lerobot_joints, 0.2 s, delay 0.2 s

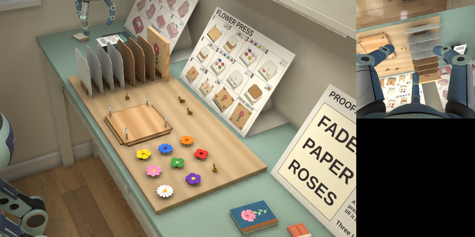R joints -20 4 111 3 56 -39, 376 159 1091, 1 9 -100, 53 84 8, 88, tips 0 -57 147, 43 25 147, -43 25 147. Torso joints 283. Base. Camera 161 -1090 1632, 31 75 -59, 93 -36 3
{"j1.pos": -20.2, "j2.pos": 3.6, "j3.pos": 111.1, "j4.pos": 2.9, "j5.pos": 56.3, "j6.pos": -39.4, "grip.pos": 62, "thumb_x.pos": 0.0, "thumb_y.pos": -57.4, "thumb_z.pos": 146.7, "index_x.pos": 42.7, "index_y.pos": 24.7, "index_z.pos": 146.8, "middle_x.pos": -42.7, "middle_y.pos": 24.7, "middle_z.pos": 146.8, "t1.pos": 283.0, "forward.pos": 0.0, "left.pos": 0.0, "turn_left.pos": 0.0}

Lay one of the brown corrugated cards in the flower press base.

{"j1.pos": -18.5, "j2.pos": 7.1, "j3.pos": 107.2, "j4.pos": 6.6, "j5.pos": 55.9, "j6.pos": -27.0, "grip.pos": 39, "thumb_x.pos": 0.0, "thumb_y.pos": -43.4, "thumb_z.pos": 146.7, "index_x.pos": 26.1, "index_y.pos": 15.3, "index_z.pos": 146.9, "middle_x.pos": -26.1, "middle_y.pos": 15.3, "middle_z.pos": 146.9, "t1.pos": 283.0, "forward.pos": -0.2, "left.pos": -0.1, "turn_left.pos": 0.0}
